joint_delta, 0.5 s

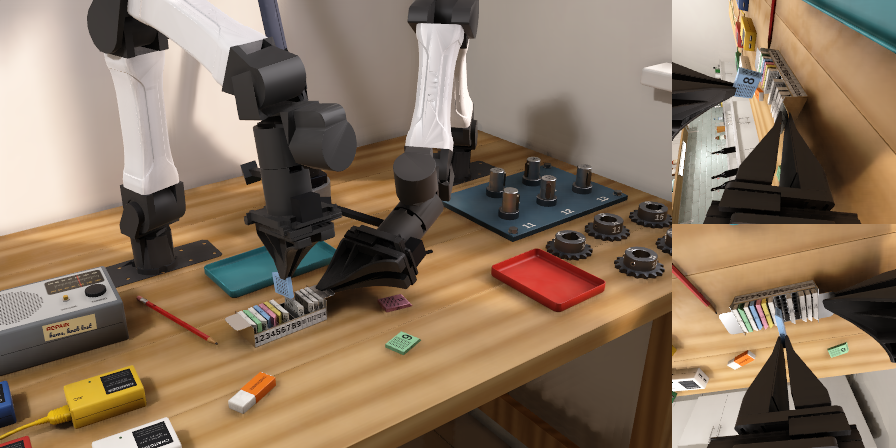R joints 17 1 111 58 92 15, 324 -214 884, 18 2 -98, -3 100 1, 5. L joints 49 31 125 -41 68 78, 312 -148 832, 26 -88 -40, -9 39 -92, 6. Camera 1063 -596 1347, -76 48 -44, 54 84 -3

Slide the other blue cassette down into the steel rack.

R493487539456491496495 L500500500500500500497
